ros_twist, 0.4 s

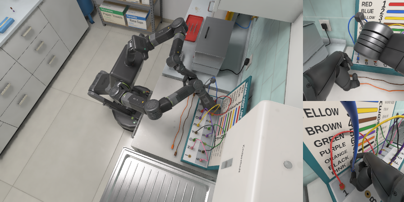R 743 -79 100, 51 30 -81, 54 -84 3, 0, tips 15 37 106, 28 56 108, 6 46 62, -10 43 56, -22 42 51. L 553 -19 139, 28 -52 -80, -90 -43 -3, 15, tips 18 -26 106, 17 -68 108, 6 -44 74, -10 -40 66, -22 -39 59. Base. Camera 588 -657 1222, -21 38 -90, 93 36 -7

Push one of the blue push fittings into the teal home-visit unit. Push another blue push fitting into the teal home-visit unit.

right_twist: {linear: {x: -0.002, y: -0.001, z: -0.016}, angular: {x: -0.01, y: 0.01, z: 0.00}}
right_gripper: {position: 0.000}
right_thumb: {thumb_x: 0.000, thumb_y: 0.000, thumb_z: 0.000}
right_index: {index_x: 0.000, index_y: 0.000, index_z: 0.000}
right_middle: {middle_x: 0.000, middle_y: 0.000, middle_z: 0.000}
right_ring: {ring_x: 0.000, ring_y: 0.000, ring_z: 0.000}
right_little: {little_x: 0.000, little_y: 0.000, little_z: 0.000}
left_twist: {linear: {x: 0.000, y: 0.000, z: 0.000}, angular: {x: 0.00, y: 0.00, z: 0.00}}
left_gripper: {position: 0.015}
left_thumb: {thumb_x: 0.000, thumb_y: 0.000, thumb_z: 0.000}
left_index: {index_x: 0.000, index_y: 0.000, index_z: 0.000}
left_middle: {middle_x: 0.000, middle_y: 0.000, middle_z: 0.000}
left_ring: {ring_x: 0.000, ring_y: 0.000, ring_z: 0.000}
left_little: {little_x: 0.000, little_y: 0.000, little_z: 0.000}
cmd_vel: {linear: {x: 0.000, y: 0.000}, angular: {z: 0.000}}
